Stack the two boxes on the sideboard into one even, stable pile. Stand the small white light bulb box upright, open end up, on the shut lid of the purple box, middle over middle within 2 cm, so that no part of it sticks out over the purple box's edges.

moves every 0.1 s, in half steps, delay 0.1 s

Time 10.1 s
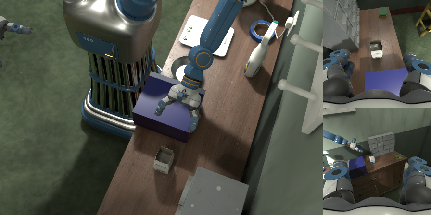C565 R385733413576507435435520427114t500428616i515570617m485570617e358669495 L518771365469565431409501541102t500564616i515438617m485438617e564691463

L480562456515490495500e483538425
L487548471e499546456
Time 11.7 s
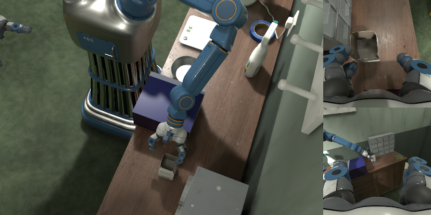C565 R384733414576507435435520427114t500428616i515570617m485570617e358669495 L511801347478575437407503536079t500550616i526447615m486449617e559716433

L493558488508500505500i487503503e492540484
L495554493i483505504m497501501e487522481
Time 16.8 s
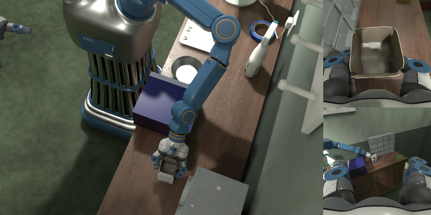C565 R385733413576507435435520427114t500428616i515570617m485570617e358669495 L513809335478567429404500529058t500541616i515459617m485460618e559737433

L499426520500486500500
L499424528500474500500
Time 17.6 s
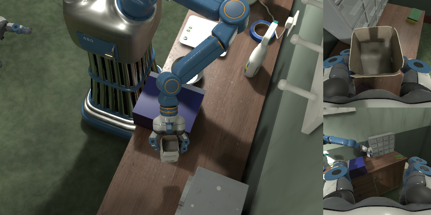C565 R384733413576507435435520427114t500428616i515570617m485570617e358669495 L513781348506567426400500493058t500540616i515459618m485460617e564724439

L499464551500472500500
L500474547500478500500
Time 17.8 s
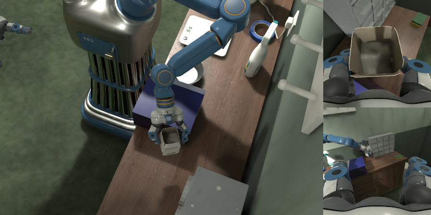C565 R384733413576507435435520427114t500428616i515570617m485570617e358669495 L513775355516567427402500478058t500540616i515459618m485460617e564720440

L500486534502486499500
L501494515
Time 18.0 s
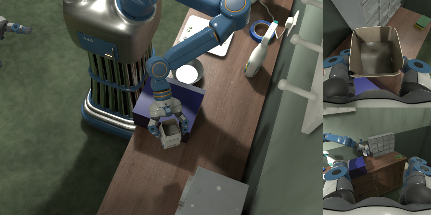C565 R384733413576507435435520427114t500428616i515570617m485570617e358669495 L513773358521567428404500472058t500540616i515459618m485460617e564720440

hold
hold
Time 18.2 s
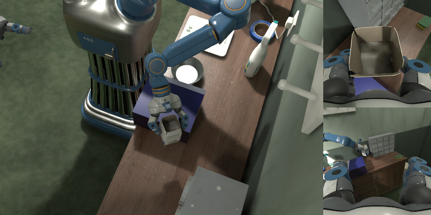C565 R384733413576507435435520427114t500428616i515570617m485570617e358669495 L513772360523567429405500470058t500540616i515459618m485460617e564719440

L499500503
L499498515500494500500
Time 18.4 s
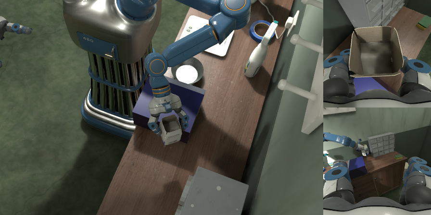C565 R385733413576507435435520427114t500428616i515570617m485570617e358669495 L513772360523567429405500470058t500540616i515459618m485460617e564719440

L500496530500486500500
L498496537500478500500
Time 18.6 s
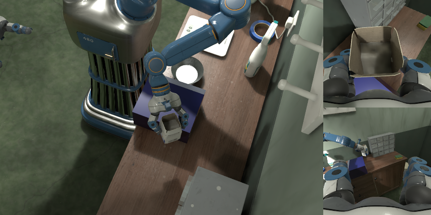C565 R385733413576507435435520427114t500428616i515570617m485570617e358669495 L513772362525567430406500467058t500540616i515459618m485460617e564719440

L498496541500474500500
L499498543500470500500
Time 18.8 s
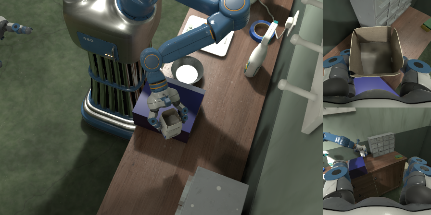C565 R384733413576507435435520427114t500428616i515570617m485570617e358669495 L512772368533567433410500456058t500540616i515459618m485460617e562718438

L499498545500466500500
L499498545500466500500e476496470
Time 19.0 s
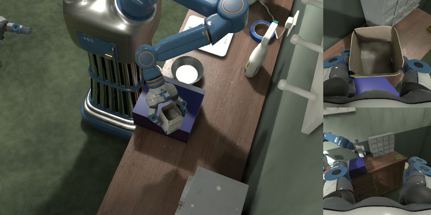C565 R385733413576507435435520427114t500428616i515570617m485570617e358669495 L512772373541567438416500445058t500540616i515459618m485460617e560719435

L499496543499466498500e471480468
L499498543499464498500e466474465
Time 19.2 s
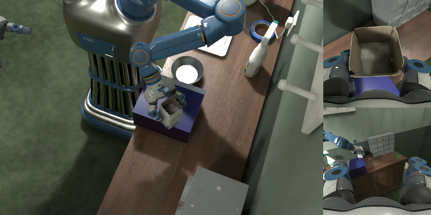C565 R384733413576507435435520427114t500428616i515570617m485570617e358669495 L512771376546567442422500438058t500540616i515459618m485460617e559719433

L498500541500464500500e469478469
L501500542502466499500e469478473
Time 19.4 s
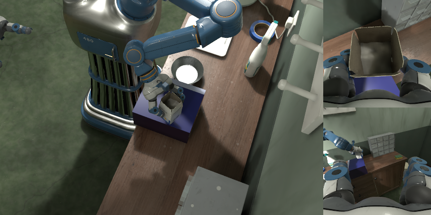C565 R384733413576507435435520427114t500428616i515570617m485570617e358669495 L512771381554566448431500428058t500540616i515459618m485460617e556716430

L501502542502466499500e470480475
L499506545500466500500e468484476
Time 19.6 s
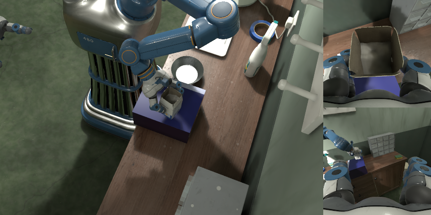C565 R385733413576507435435520427114t500428616i515570617m485570617e358669495 L512771386560566456441500420058t500540616i515459618m485460617e552714427

L498510548500466500500e470488477
L499516545500472500500e476490481
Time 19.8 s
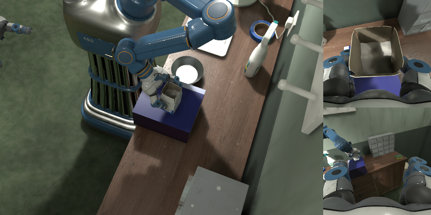C565 R384733413576507435435520427114t500428616i515570617m485570617e358669495 L512772390566566464452500413058t500540616i515459618m485460617e549712424

L500524540500478500500e479492484
L499532528e483492487
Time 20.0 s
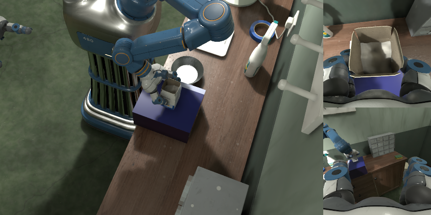C565 R384733413576507435435520427114t500428616i515570617m485570617e358669495 L512774395569566470460500408058t500540616i515459618m485460617e546711422

L501534515e483494489
L500524506e491498493
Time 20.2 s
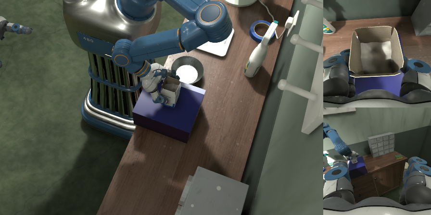C565 R384733413576507435435520427114t500428616i515570617m485570617e358669495 L512779398570566472463500407058t500540616i515459618m485460617e543710420

L501514502
L500506500
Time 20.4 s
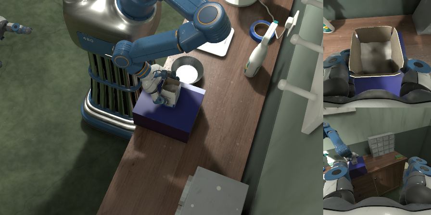C565 R384733413576507435435520427114t500428616i515570617m485570617e358669495 L512781398570566472463500407058t500540616i515459618m485460617e543710420

hold
hold
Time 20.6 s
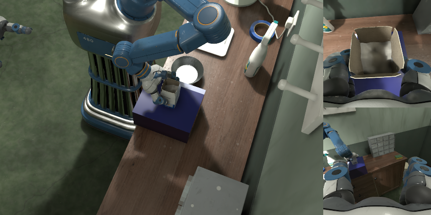C565 R384733413576507435435520427114t500428616i515570617m485570617e358669495 L512781398570566473463500407059t500541616i515459618m485459617e543710420

Lt500498500m500502500
Lt500499500i500501500m500501500
Lt500501500i500499500m500499500
Lt500501500i500498500m500499500
Lt500502500i500498500m500498500
Lt500503500i500497500m500497500
Lt500507500i500494500m500494500
Lt500512500i500489500m500489500
